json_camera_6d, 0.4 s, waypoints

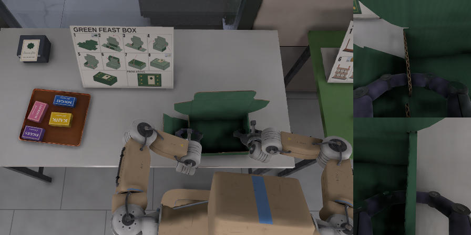R 306 54 1337, -1 -31 95, 100 -4 0, 4, tips 0 -13 128, 0 8 129. L 59 51 1327, 10 -53 84, 100 5 -8, 0, tips 0 3 129, 0 -13 130. Base. Camera 1297, 1 -34 -94
{"right": {"position": [0.306, 0.054, 1.337], "rotation": [-0.036, -0.950, -0.310, 0.999, -0.036, -0.004], "gripper": 0.004, "thumb": [0.000, -0.013, 0.128], "index": [0.000, 0.008, 0.129]}, "left": {"position": [0.059, 0.051, 1.327], "rotation": [-0.002, -0.847, -0.532, 0.995, 0.050, -0.083], "gripper": 0.000, "thumb": [0.000, 0.003, 0.129], "index": [0.000, -0.013, 0.130]}, "base": [0.000, 0.000, 0.000]}

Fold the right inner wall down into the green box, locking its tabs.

{"right": {"position": [0.306, 0.054, 1.337], "rotation": [-0.054, -0.950, -0.308, 0.998, -0.046, -0.033], "gripper": 0.000, "thumb": [0.000, -0.006, 0.124], "index": [0.000, -0.007, 0.119]}, "left": {"position": [0.060, 0.052, 1.327], "rotation": [-0.001, -0.846, -0.533, 0.995, 0.052, -0.085], "gripper": 0.000, "thumb": [0.000, -0.004, 0.125], "index": [0.000, -0.002, 0.124]}, "base": [0.000, 0.000, 0.000]}
